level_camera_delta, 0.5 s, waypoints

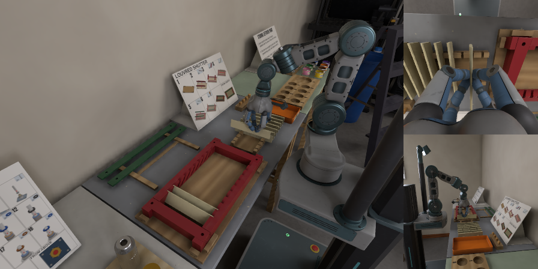R 242 595 871, -3 100 -3, -98 -4 -22, 7, tips 0 -12 156, 14 0 156, 0 14 156, -12 0 156. Base. Camera 696, 0 59 81, 100 -1 0

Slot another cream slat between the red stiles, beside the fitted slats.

R395499347460501524493t500521486i467500475m500467476r532500476 B500500500
